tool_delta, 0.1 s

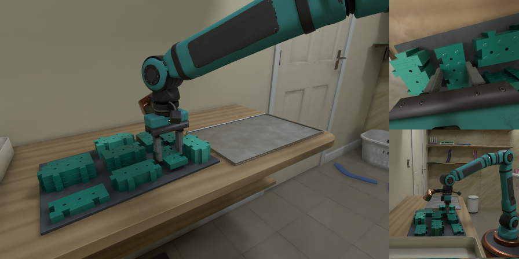R -79 277 534, 0 100 0, -81 0 -58, 55. Camera 316, -1 36 93, 100 2 0

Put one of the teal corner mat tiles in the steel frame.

R497496467500500505490
